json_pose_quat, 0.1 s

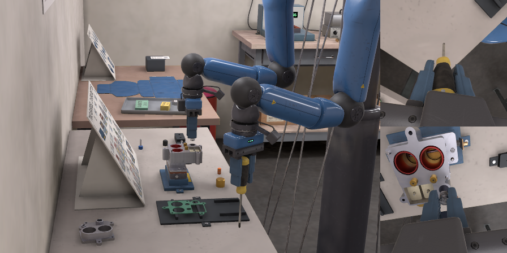R 338 -235 152, 0 0 -100, -31 -95 0, 14. L 420 216 177, 0 0 -100, -98 -20 0, 29. Base. Camera 1160 1408 746, -42 -86 -30, -90 44 2
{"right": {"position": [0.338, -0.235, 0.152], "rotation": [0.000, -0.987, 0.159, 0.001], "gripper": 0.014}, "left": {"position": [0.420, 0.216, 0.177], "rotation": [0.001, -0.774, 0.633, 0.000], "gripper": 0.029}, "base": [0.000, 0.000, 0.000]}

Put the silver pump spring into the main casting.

{"right": {"position": [0.338, -0.235, 0.145], "gripper": 0.011}, "left": {"position": [0.420, 0.216, 0.178], "gripper": 0.000}}
